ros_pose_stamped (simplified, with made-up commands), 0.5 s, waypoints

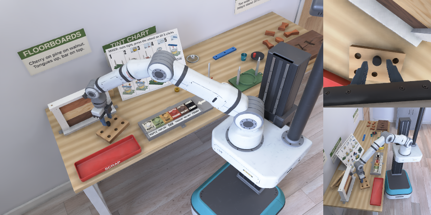R 455 -551 66, 0 0 -100, -90 -44 0, 42. Base. Camera 740 399 1119, -38 -57 -73, -76 64 -10
pose: {position: {x: 0.4551, y: -0.5515, z: 0.0657}, orientation: {x: 0.849, y: -0.529, z: 0.001, w: 0.002}}
gripper: {position: 0.0415}
base: {forward: 0.0000, left: 0.0000, turn_left: 0.000}

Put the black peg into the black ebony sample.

pose: {position: {x: 0.4552, y: -0.5524, z: 0.0459}, orientation: {x: 0.848, y: -0.531, z: 0.001, w: 0.002}}
gripper: {position: 0.0002}
base: {forward: -0.0002, left: 0.0000, turn_left: 0.000}
